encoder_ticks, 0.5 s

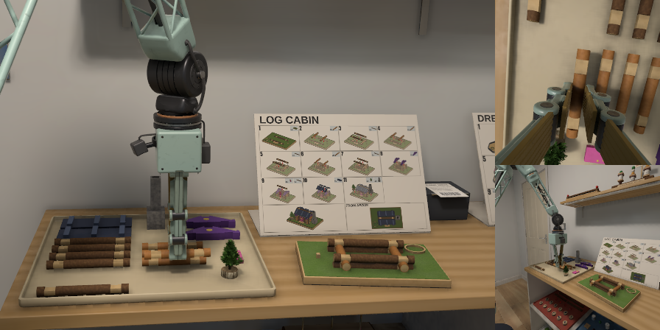R joints 37 26 125 0 29 53, 511 -357 883, 1 0 -100, 100 0 1, 17. Torso joints 18. Base. Camera -664 -278 1355, 95 -17 -25, -17 -98 3
2465,2345,3465,2050,2377,2652,17,18,0,0,2048

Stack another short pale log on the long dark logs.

2536,2323,3338,2050,2533,2394,10,18,0,0,2048
